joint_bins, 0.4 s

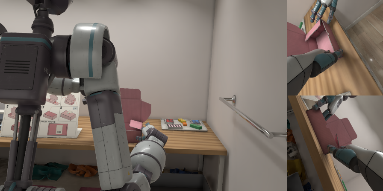R joints -3 10 24 125 51 -27 -64, 536 -431 820, 69 -32 -64, 71 44 55, 27, tips 88 108 107, 40 148 143, 8 162 149. L joints 101 22 -98 109 56 -75 10, 601 -69 857, 20 49 -85, -26 86 44, 32, tips 88 -108 106, 41 -149 142, 11 -173 142. Torso joints 474. Base. Camera -930 -379 1329, 98 1 -17, 2 -100 3

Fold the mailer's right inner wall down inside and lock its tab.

124 142 123 130 120 140 136 66 128 128 128 129 129 127 128 128 128 128 127 128 127 128 128 128 36 128 128 128 129 127 128 126 135 132 129 128 128 128
